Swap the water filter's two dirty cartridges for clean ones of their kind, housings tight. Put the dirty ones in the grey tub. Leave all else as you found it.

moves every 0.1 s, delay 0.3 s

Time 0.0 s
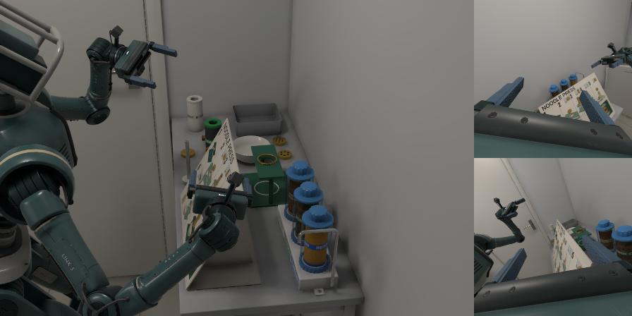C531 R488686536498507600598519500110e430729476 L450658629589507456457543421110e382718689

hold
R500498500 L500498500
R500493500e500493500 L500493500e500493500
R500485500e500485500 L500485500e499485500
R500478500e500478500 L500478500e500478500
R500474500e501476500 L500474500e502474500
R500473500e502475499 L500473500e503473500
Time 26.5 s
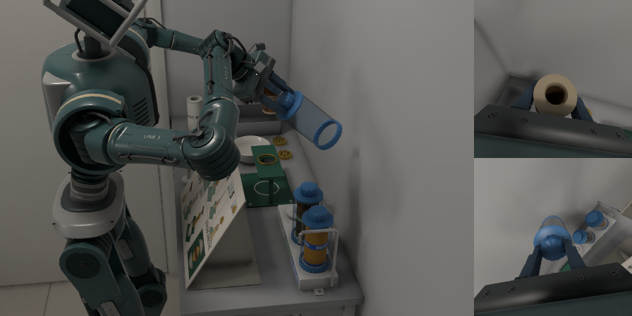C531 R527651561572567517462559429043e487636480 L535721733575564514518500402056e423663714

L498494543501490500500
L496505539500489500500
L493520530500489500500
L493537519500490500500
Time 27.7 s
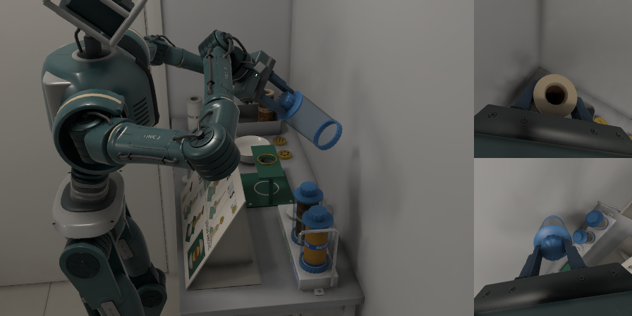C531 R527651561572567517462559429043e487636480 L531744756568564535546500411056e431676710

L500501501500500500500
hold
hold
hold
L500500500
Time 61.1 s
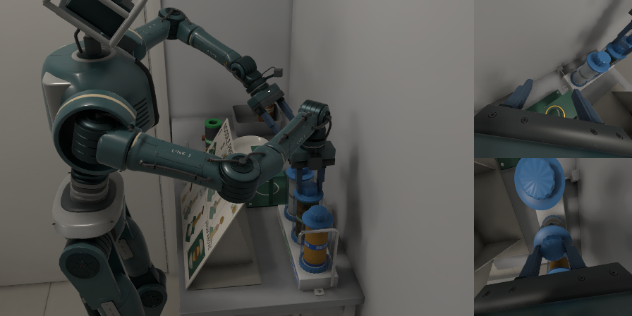C531 R545718568500600500599500514043e499669509 L536710641558569457440500420077e447653709

R500500500500440501500
R500500499500440501500
R500500499500439502500e501493499
R500500499500439502500
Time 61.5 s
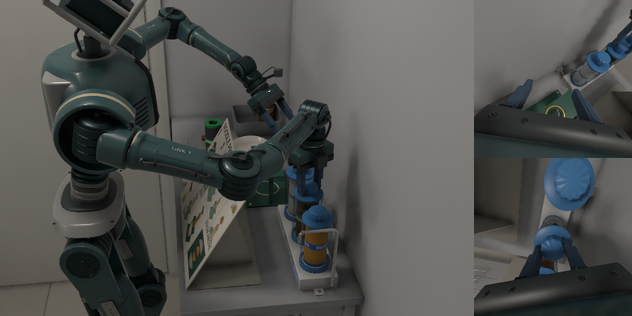C531 R545717569501600500578499563043e499667509 L536710641558569457440500420077e447653709

R500500499499440502500
R500500499499440502500
R500500499499440502500e501494501
R500500499499440501500
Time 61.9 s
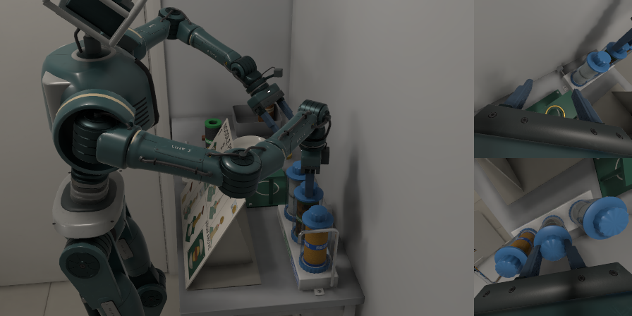C531 R545717569501600501503499600043e499665508 L536710641558569457440500420077e447653709

R500500499499440501500
R500500499499439501500
R500500499499440501500e501494501
R501500499499440501500
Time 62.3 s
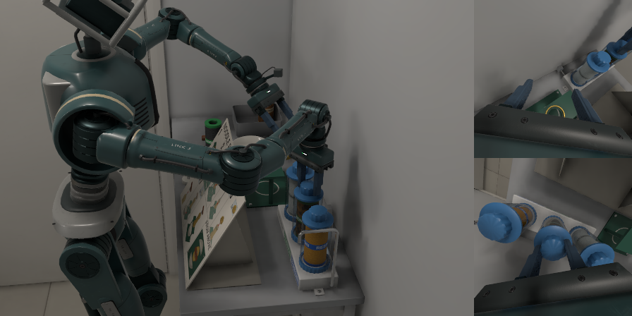C531 R545717569501600501427500568043e499664508 L536710641558569457440500420077e447653709

R501500499499440501500
R501499499499440501500
R501499499498439501500
R501498499498440501500e501493502
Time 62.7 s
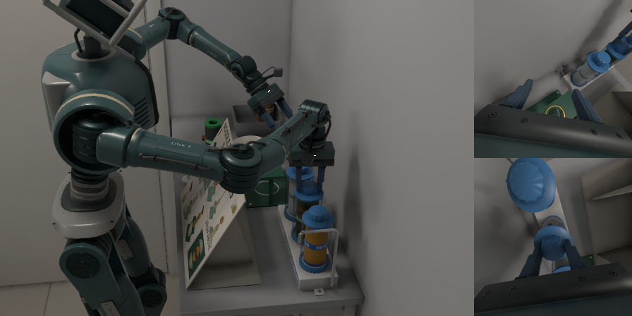C531 R545717569501600501401501489043e500662508 L536710641558569457440500420077e447653709

R501498499498439501500
R501497499498440501500
R501497499498445501500
R501497499498464501500
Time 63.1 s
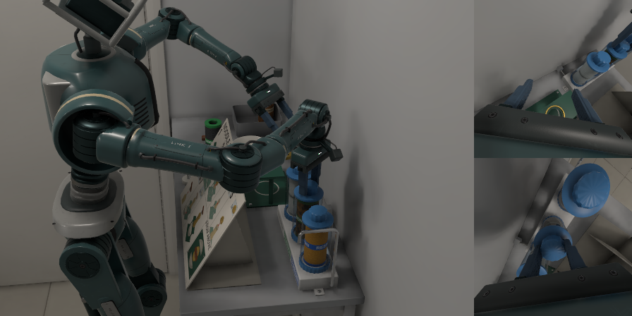C531 R545717569501600502443502418043e500661507 L536710641558569457440500420077e447653709

R501497499498485500500
hold
R500499499
R500498499499500500500
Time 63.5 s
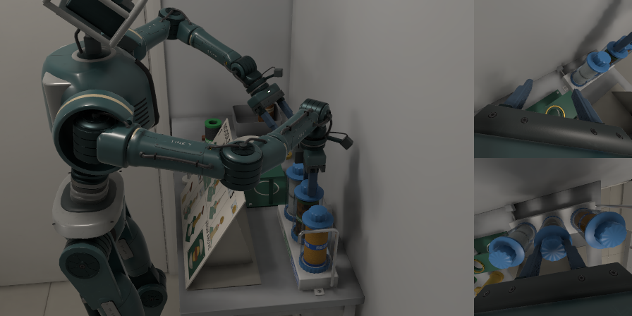C531 R545716569500600501513501401043e500661508 L536710641558569457440500420077e447653709

R500489499
R500476499e502484501 L500500498
R500461501 L498499490501502500500
R499451501 L495497480502504500500e511497495
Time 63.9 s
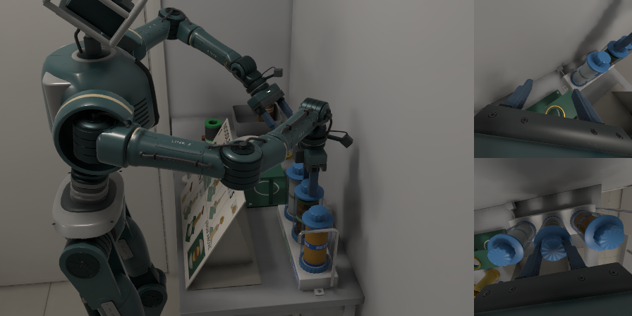C531 R545716569500600501515501401043e500660508 L536710641558569457440500420077e447653709

R499447501 L493495467503505501500e519494491
R500446500 L492495456504505501500
R500447500500501499500 L492495450504502501500
R498448499502501497500 L492495449502498502500
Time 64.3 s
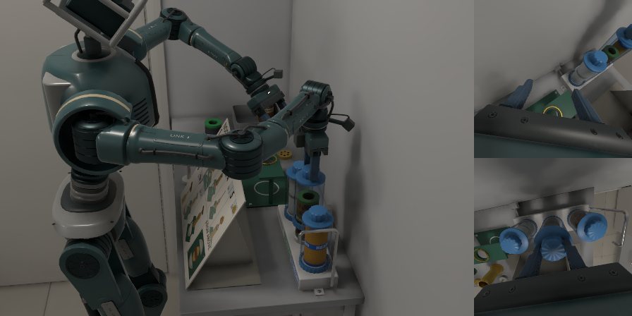C531 R545702568500600500515500401043e500653508 L536710638557569456438501421077e449653708

R493452497506503491500 L492494448501494502500e537501474
R487457493511506484500e488486462 L492494448500489502500
R482460486514510481500e481490448 L494494450499484502500
R479458479515513481500 L495495450498480503500
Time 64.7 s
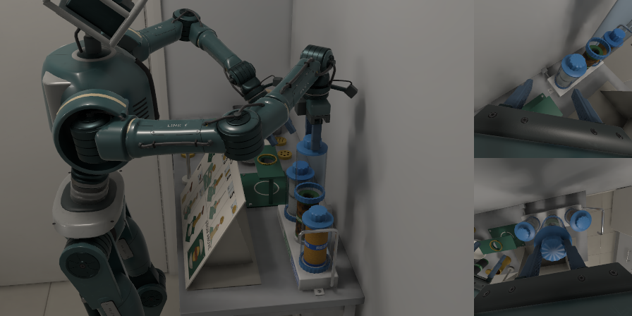C531 R544680568502600501514501401043e500642509 L533708618554573458436503423077e461653701

R478461471511515484500 L497499451498478503500
R479463463506516486500 L502501451498477503500
R482466455503519488500 L509507452499478504500e531510433
R487470450503522488500 L516513456500480505500e524507432
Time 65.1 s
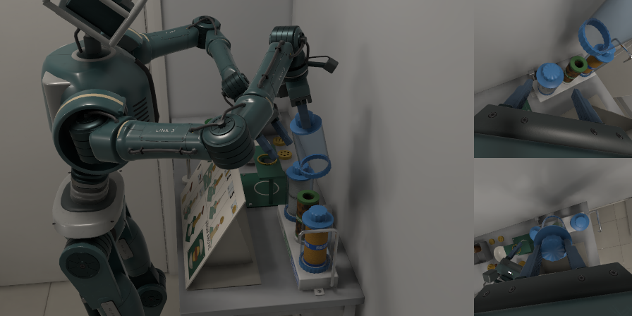C531 R538662563528595517503516401043e493638490 L530706597560574469453501412077e477654685

R498476449508525485500 L523518464502484505500e515508442
R508482450513526482500 L528521473503489505500
R514489460515521483500 L525518482502493504500
R513497474513514487500 L518514490501497503500
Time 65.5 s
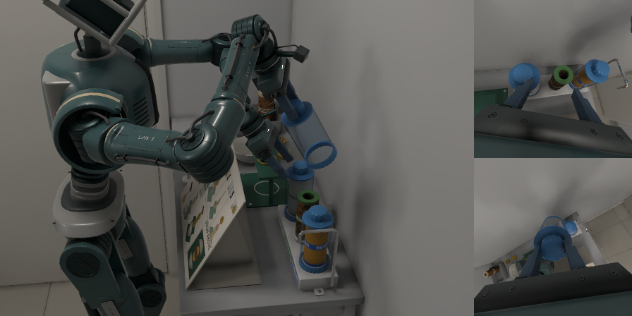C531 R530648545549586513481525405043e482634475 L534708577562577487483497402077e491658659

R508498489507507493500 L510507497501499502500
L504502500
R500499500
L500500500
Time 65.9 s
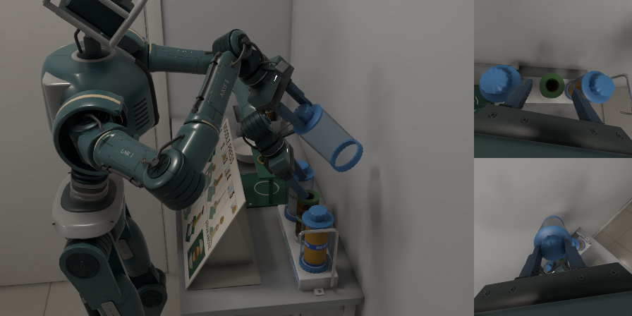C531 R534643528571570510463549421043e470640462 L543716569558582497495500400077e493662643

hold
R500500500501500499500
hold
hold
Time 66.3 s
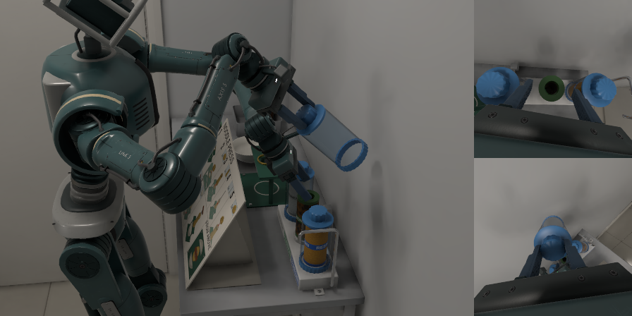C531 R535643528572569510462551423043e469640461 L544716569557582497495500400077e493662642

hold
hold
L502509500
L505520500
L508532500
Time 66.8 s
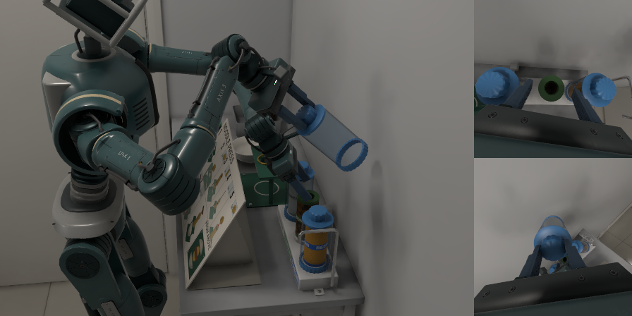C531 R535643528572568510462552423043e469640461 L544716569557582497495500400077e493662642

L510537499
L509533499
L507522500
L504511500
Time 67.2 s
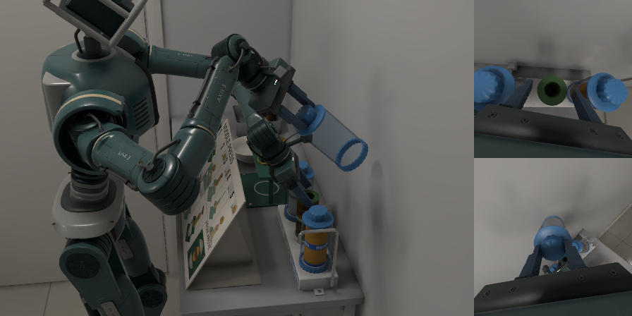C531 R535643528572568510462552423043e469640461 L546723569557582497495500400077e493666640

hold
L500500500
L500500500499500500472
hold
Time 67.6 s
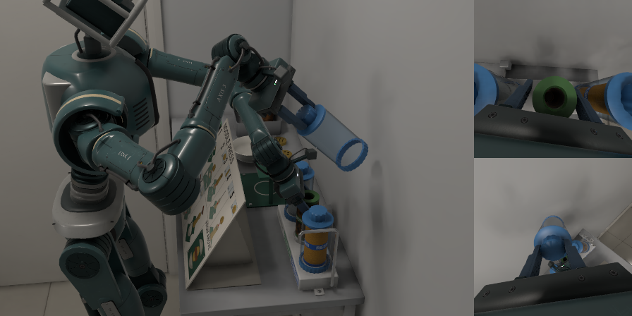C531 R535643528572568510462552423043e469640461 L549734569557582498495500400077e491671638

hold
hold
hold
hold
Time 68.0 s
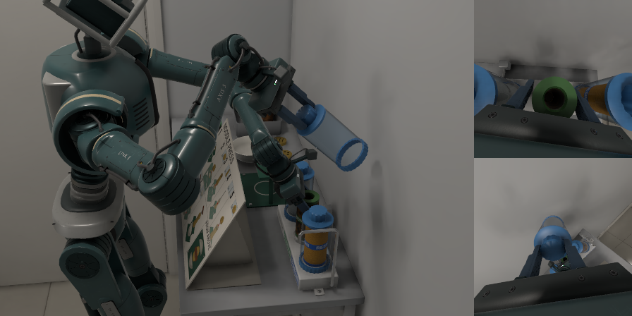C531 R535643528572568510462552423043e469640461 L549734569557582497495500400068e491672638

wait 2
L499500500500500500490
L499498500
L500490500
L500479501
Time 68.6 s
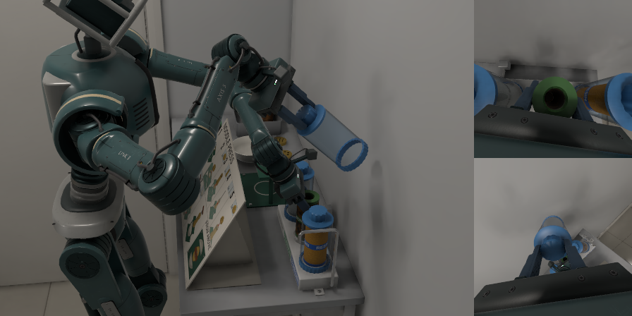C531 R535643528572568510462552423043e469640461 L549734568557582497495500400056e491672638

L495470502500499500500
L489466505501498500500
L477466509500495500500e503480513
L466467514500493500500
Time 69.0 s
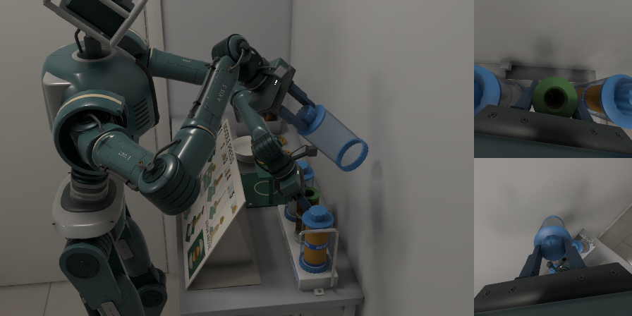C531 R535643528572568510462552423043e469640461 L549730569557582497495499400056e492670639

L460468519500491500500
L460469523500491500500
L466474533501491500500
L474480544501491500500
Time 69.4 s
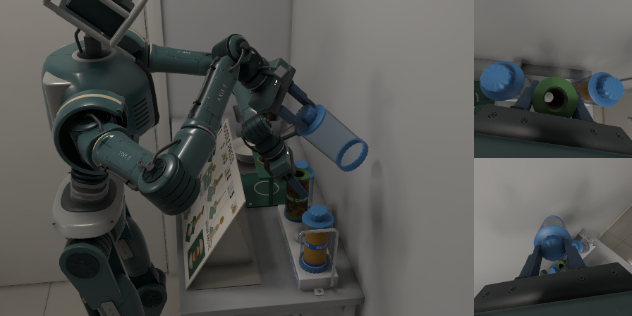C531 R535643528572568510462552423043e469640461 L540716572557582500501499400056e493662644

L483487553500492501500
L489492557500493501500
L494497559500494500500e480495551
L498499558500494500500e476496550
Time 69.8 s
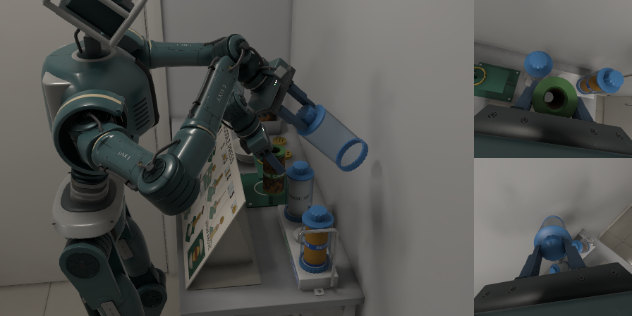C531 R535643527572568511462552423043e469640461 L526705585557582507513500401056e492657655

L501501557500495500500e472497549
L502503557501495501500e470498544
L503505557501496500500e466499543
L505504556500496500500e463500540
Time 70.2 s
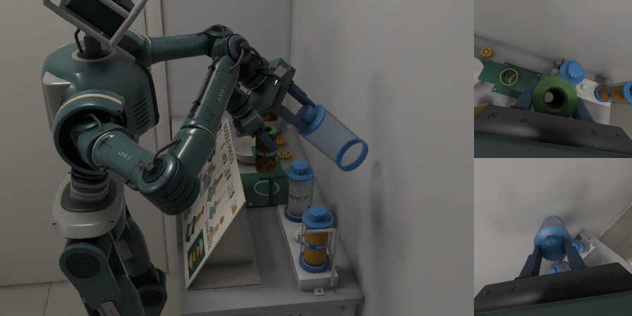C531 R535643528572568510462552423043e469640461 L523703608556582512522499402056e484656676

L505505557500496500500e460501538
L504505557500496500500e460499532
L503507556500497500500e460500527
L502507556500497500500e460497524
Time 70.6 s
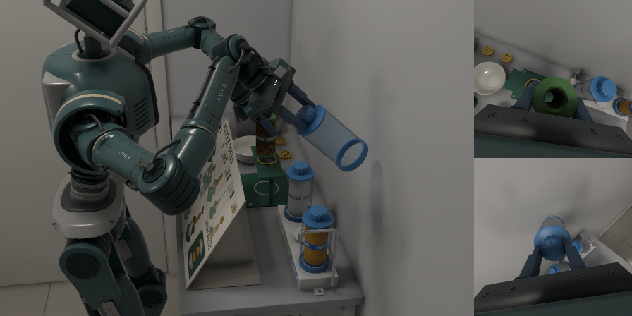C531 R535643528572568510462552423043e469640461 L524705632555582516527500404056e470655694

L501508557500496500500
L500508556500496500500
L499509556501497500500
L498509555501497500500
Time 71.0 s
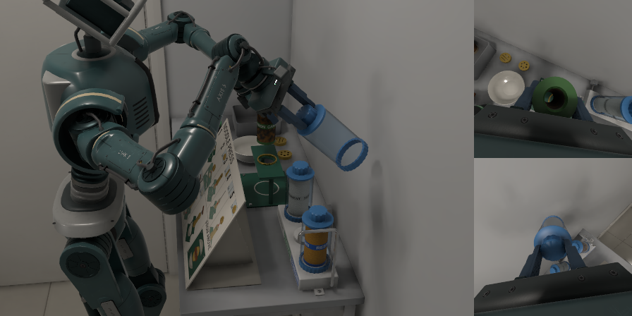C531 R535643528572568510462552423043e469640461 L525708655554582518532500405056e452655706

L496510556500497500500
L495511556500497500500
L494512556500497500500
L494512554500497500500
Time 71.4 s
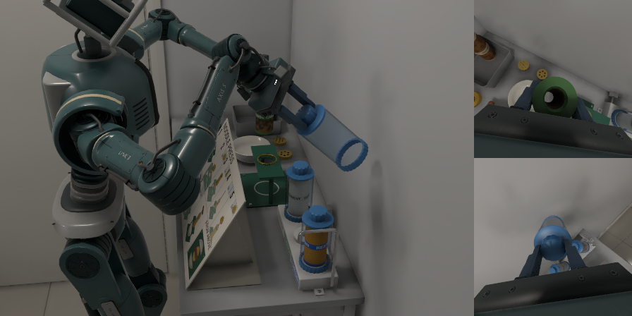C531 R535643528572568510462552423043e469640461 L525712679553582521537500407056e437655712

L493512554
L491513554501498500500
L490513555501497500500
L489514553500497500500
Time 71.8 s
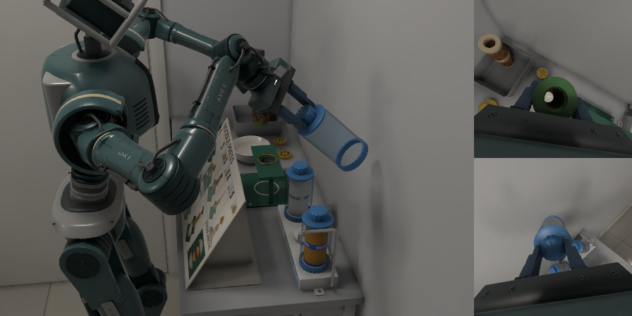C531 R535643528572568510462552423043e469640461 L523717702552582523541500409056e425655715

L489514552500498500500
L489513548500498500500
L491510538
L493507527
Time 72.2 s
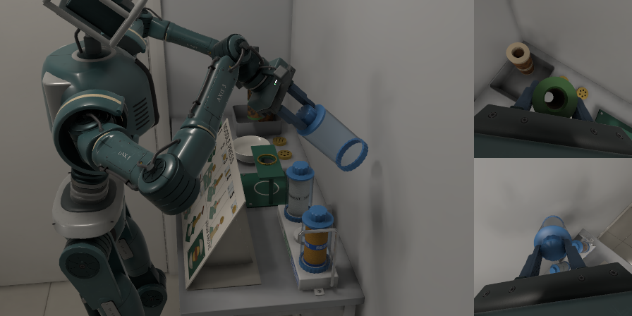C531 R535643528572568510462552423043e469640461 L519723725551582525544500410056e419654715

L496503514501499500500
L499500504
hold
hold
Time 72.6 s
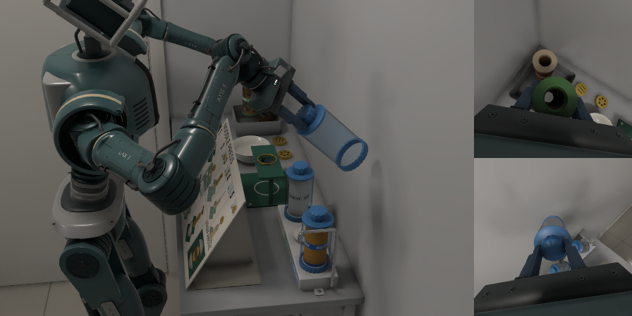C531 R535643528572568510462552423043e469640461 L515728741551582525545500411056e418655715

hold
hold
L500499499
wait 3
L499507499
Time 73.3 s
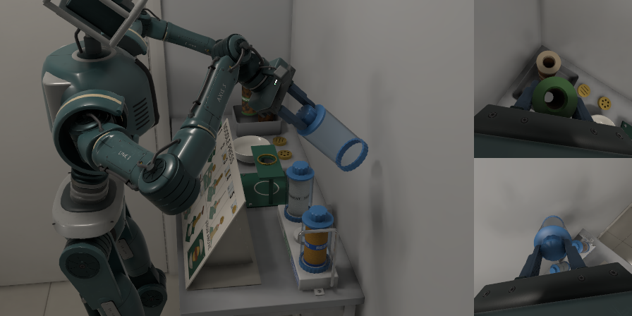C531 R535643528572568510462552423043e469640461 L514728742551582527546500411056e418655715

L499516499499500500500
L499528499
L500534500
L500533499e516506499
L499527500e513505498
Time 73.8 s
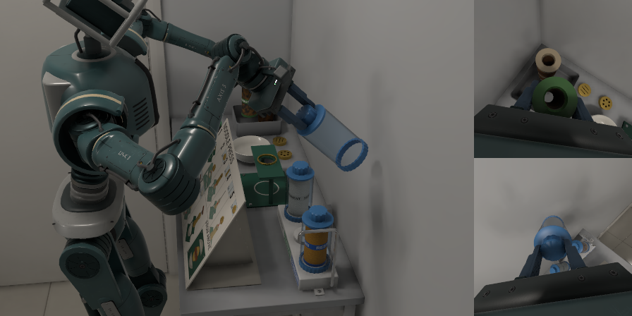C531 R535643528572568510462552423043e469640461 L514731742551582526546500411056e419655715

L500517500e511503499
L498512500
hold
R500499501 L499505500
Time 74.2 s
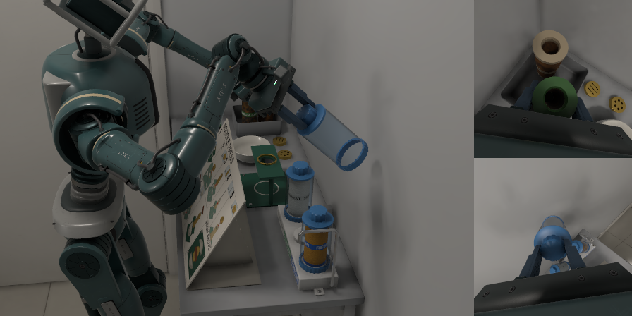C531 R535643528572568510462552423043e469640461 L515744742551582526546500411056e425658714

hold
hold
L500500500500500500500
hold
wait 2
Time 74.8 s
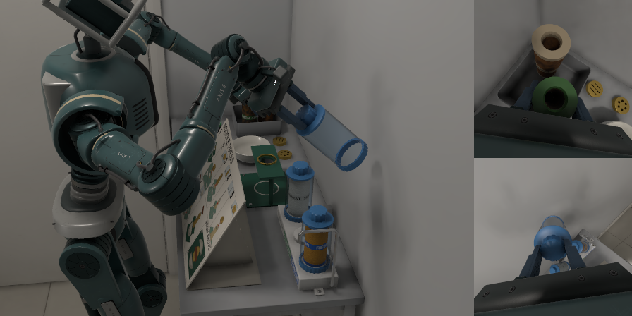C531 R535643527572568510462552423043e469640461 L515746742551582526546499411056e426658714

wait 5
L500500500500500500521
hold
hold
hold
